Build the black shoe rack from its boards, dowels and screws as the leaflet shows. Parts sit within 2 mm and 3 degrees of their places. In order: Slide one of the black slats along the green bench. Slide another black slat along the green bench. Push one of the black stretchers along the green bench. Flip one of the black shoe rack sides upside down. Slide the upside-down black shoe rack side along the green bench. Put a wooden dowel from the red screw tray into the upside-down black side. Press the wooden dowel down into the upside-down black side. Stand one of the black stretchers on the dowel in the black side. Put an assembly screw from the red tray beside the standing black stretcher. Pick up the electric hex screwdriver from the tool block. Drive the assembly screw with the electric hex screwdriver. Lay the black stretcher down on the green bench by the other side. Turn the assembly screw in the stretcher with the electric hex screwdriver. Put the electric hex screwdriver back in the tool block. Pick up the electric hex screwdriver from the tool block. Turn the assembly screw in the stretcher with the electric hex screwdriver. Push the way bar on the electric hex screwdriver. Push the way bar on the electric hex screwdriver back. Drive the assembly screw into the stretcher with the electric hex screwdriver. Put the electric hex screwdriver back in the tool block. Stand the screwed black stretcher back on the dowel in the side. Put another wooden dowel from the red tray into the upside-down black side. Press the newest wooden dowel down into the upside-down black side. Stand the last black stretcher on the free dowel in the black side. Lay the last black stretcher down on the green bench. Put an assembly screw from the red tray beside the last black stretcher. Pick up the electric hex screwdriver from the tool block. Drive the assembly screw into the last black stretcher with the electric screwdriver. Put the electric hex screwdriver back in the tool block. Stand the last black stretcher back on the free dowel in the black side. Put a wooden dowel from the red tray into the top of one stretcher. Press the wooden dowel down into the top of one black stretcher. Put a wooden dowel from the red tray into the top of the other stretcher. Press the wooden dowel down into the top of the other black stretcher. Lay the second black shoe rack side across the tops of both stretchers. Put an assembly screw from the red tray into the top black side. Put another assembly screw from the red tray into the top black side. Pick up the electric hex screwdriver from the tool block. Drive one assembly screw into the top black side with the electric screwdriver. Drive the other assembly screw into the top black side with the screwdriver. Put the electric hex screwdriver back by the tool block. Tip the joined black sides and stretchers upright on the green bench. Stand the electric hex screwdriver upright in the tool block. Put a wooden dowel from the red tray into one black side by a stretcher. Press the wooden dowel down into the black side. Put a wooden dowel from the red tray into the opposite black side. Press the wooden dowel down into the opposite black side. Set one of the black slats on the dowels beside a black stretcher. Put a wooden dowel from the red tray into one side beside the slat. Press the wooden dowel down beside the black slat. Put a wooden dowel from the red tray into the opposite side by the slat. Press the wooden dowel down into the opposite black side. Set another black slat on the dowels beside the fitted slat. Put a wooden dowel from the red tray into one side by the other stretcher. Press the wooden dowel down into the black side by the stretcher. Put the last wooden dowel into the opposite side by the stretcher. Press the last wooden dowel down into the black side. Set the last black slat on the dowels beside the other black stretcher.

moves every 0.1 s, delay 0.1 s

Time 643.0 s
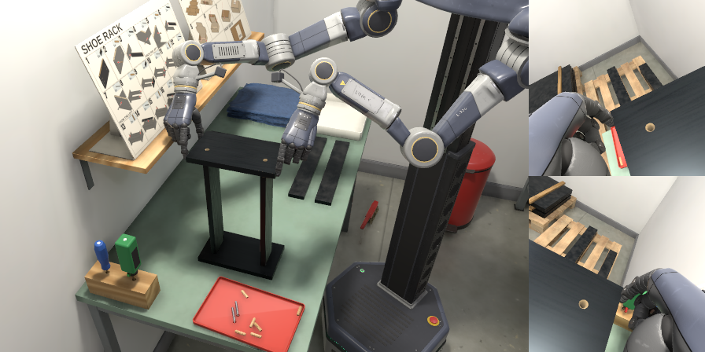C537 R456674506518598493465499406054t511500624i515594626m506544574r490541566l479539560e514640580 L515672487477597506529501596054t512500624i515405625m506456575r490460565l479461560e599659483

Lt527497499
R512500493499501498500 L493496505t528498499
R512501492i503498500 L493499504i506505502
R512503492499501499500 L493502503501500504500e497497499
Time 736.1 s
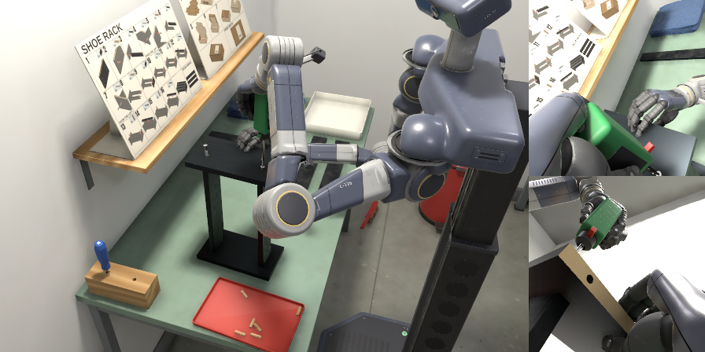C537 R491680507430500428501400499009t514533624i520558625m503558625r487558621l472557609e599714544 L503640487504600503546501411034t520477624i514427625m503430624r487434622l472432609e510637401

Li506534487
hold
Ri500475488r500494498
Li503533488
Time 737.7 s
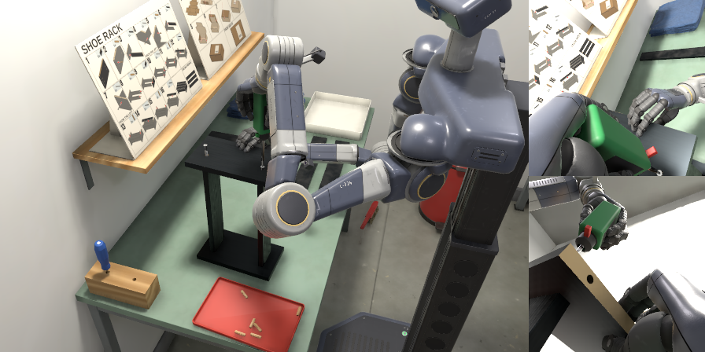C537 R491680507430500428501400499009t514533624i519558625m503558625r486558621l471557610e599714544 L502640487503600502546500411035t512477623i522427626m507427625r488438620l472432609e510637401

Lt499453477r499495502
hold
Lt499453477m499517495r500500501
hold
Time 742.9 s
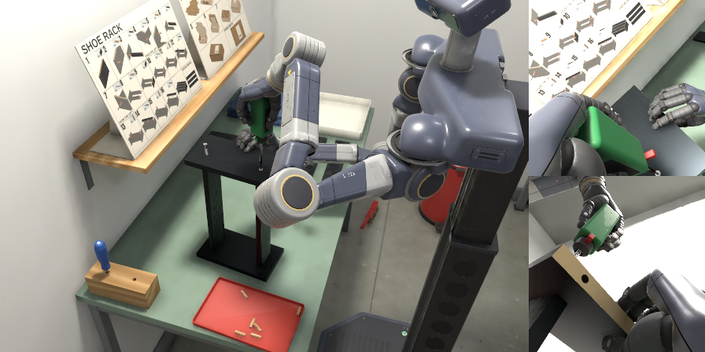C537 R491680507430500428501400499009t514533624i521558625m503558625r486558621l471557609e600714544 L502642487502600505580501440035t507476623i524428626m506426625r487436621l472432609e511629401

Lt508454478i496529489r500501500
hold
L502493500t508454478i497530489m500518494r500499500
L502486500
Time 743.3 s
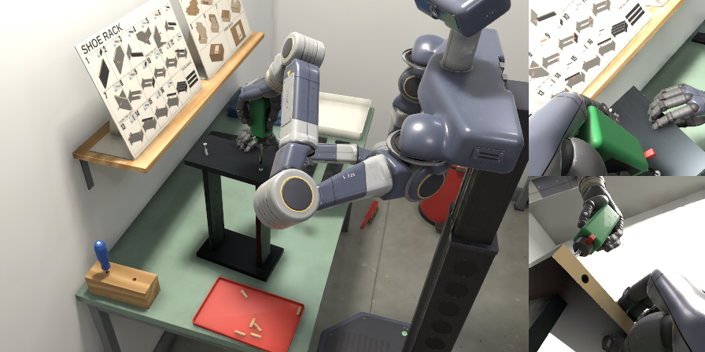C537 R491680507430500428501400499009t514533624i521558625m503558625r486558621l471557609e600714544 L502642487503600505580501439035t508476623i522427626m505426625r487437621l472432609e511629401

L501475501t510454478
L498470503t512454478r501504499e493492518
L484473509500503500500e493494518
L469481516500506499500t513453478e495493516
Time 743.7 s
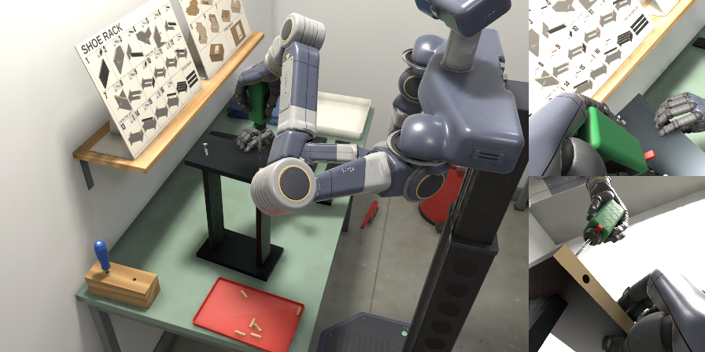C537 R491680507430500428501400499009t514533624i521558625m503558625r486558621l471557609e600714544 L500631488503600505579501438035t507477623i523428626m506426625r487436621l472432609e510626404

L460490519500507500500t513453478r501501500e495495516
L457496521500507500500
L457498521501507500500t513453477i497530489m499518494r500499500
L459498520501507500500
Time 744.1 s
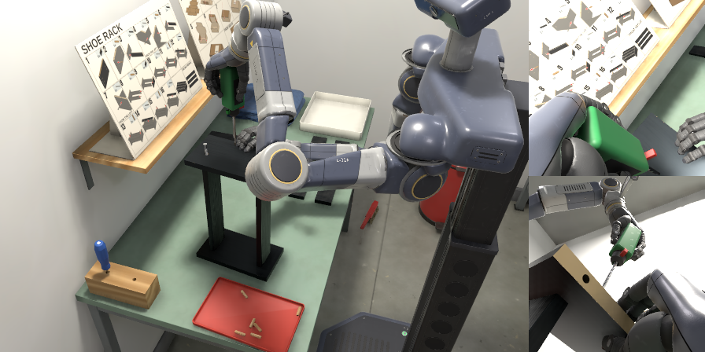C537 R491680507430500428501400499009t514533624i521558625m503558625r486558621l471557609e600714544 L482627496505600505572500430035t509477623i523428626m506426625r487436621l472432609e507624412

L464499517501506500500t514453477
L471499514501504501500r500502499
L481503510501503501500
L490506506
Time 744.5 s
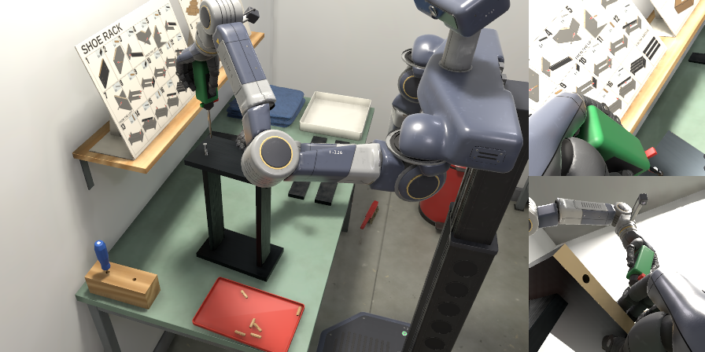C537 R491680507430500428501400499009t514533624i521558625m503558625r486558621l471557609e600714544 L467628503506600505566500425035t512477624i523427626m506427625r487437620l472432609e505624423

L496505502t511452476i497532488r500499501
L500503501
Lr500497501
Lr500494501
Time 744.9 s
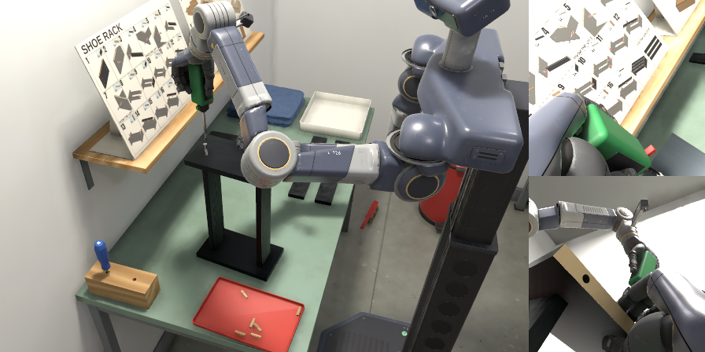C537 R491680507430500428501400499009t514533624i521558625m503558625r486558621l471557609e600714544 L465630504505600506565501424035t516477624i519426625m505428625r487439620l472432609e504626424

hold
hold
L501502500t506452476r500496501
L500504500
Ri499474487m502485493r501495498l501494499 L500504499
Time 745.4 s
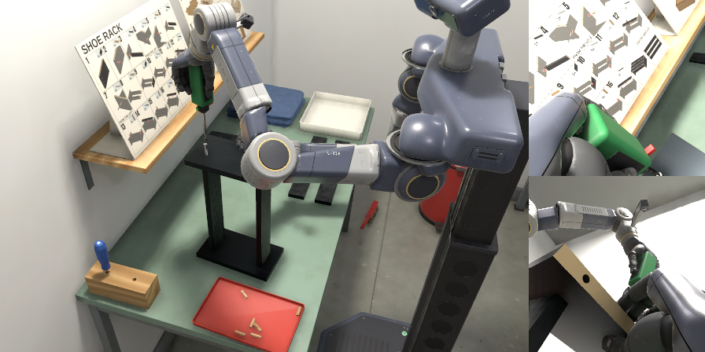C537 R491680507430500428501400499009t514533624i521558625m503558625r486558621l471557609e600714544 L465631504505600506565501424035t517477624i518426625m505428625r487439620l472432609e504626424

L500502500
hold
Rl501496499
Lt505452477
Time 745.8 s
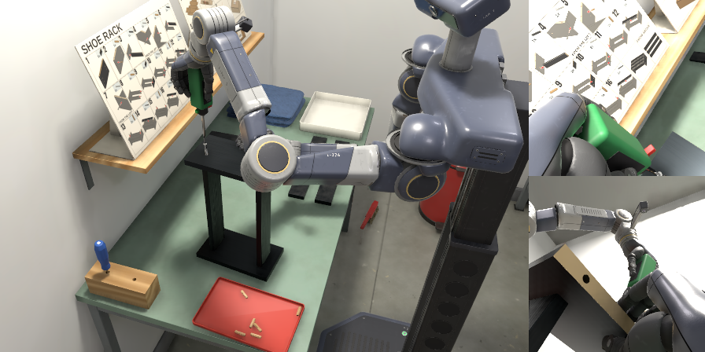C537 R491680507430500428501400499009t514533624i520558625m502558625r486558621l471557610e600714544 L464632504505600506565501424035t516477624i518426625m505428625r487439620l472432609e504627424

hold
hold
Rl501494498 L502500500
hold
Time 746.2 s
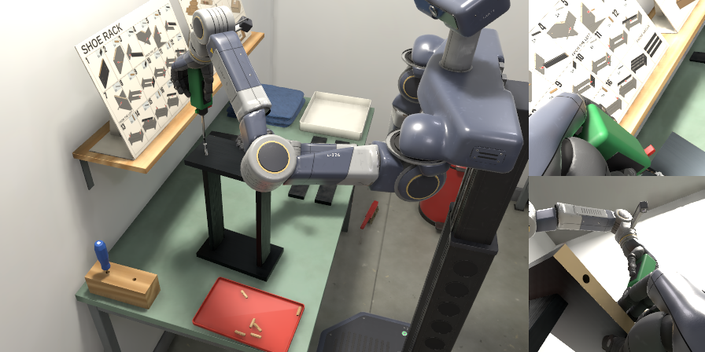C537 R491680507430500428501400499009t514533624i520558625m502558625r486558621l471557610e600714544 L464632504505600506565501424035t515477624i518426625m505428625r487439620l472432609e504627424

L502501500
L502501500
L502502500
L502503500
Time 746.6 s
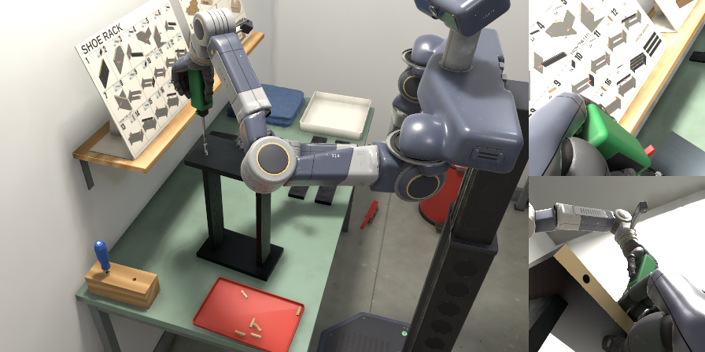C537 R491680507430500428501400499009t514533624i520558625m502558625r486558621l471557609e600714544 L464633504505600506565501424035t515477624i518426625m505428625r487439620l472432609e504628423

L501505500
L501506500
hold
L500505500t505453477m500516494r501497501
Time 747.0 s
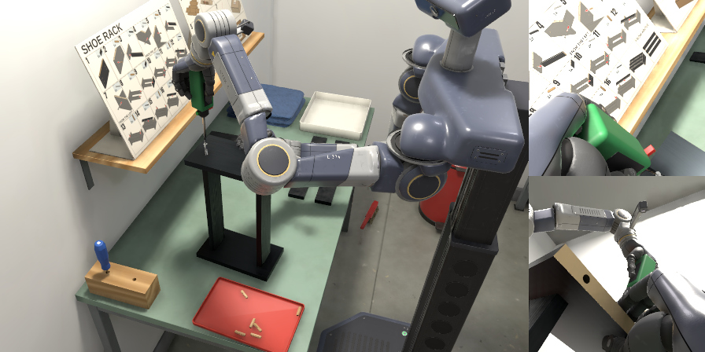C537 R491680507430500428501400499009t514533624i520558625m502558625r486558621l471557609e600714544 L465634504505600506565502424035t516477624i518426625m505428625r487439619l472432609e504629423

L500505500
hold
L501505500t503453477i502533488r501495502
hold
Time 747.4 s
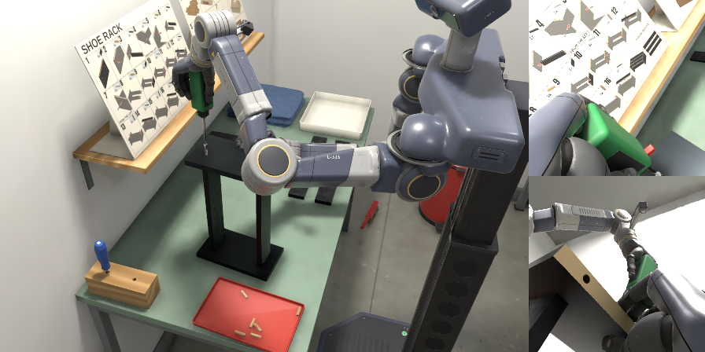C537 R491680507430500428501400499009t514533624i520558625m502558625r486558621l471557609e599714544 L464634504505600506566501425035t516477624i518426625m504428625r487440619l472432609e504629423

L501506500
hold
Li497531489
L501505502
